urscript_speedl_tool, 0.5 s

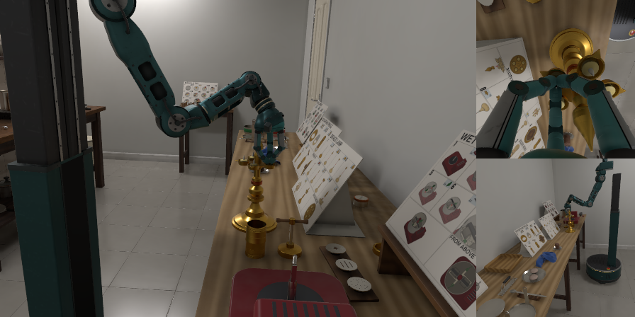R 112 295 1087, 7 100 1, -79 5 60, 1, tips 0 -7 152, 8 5 152, -9 5 152. Base. Camera 535, 1 26 96, 100 -4 0

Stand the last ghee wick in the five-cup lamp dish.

speedl(in_tool([0.000, 0.000, 0.000, 0.00, 0.00, 0.00]), a=5)
rq_move(244)
set_thumb([0.002, -0.019, 0.007])
set_index([0.009, 0.006, 0.003])
set_middle([-0.018, 0.016, 0.010])
set_base([0.000, 0.000, 0.000])
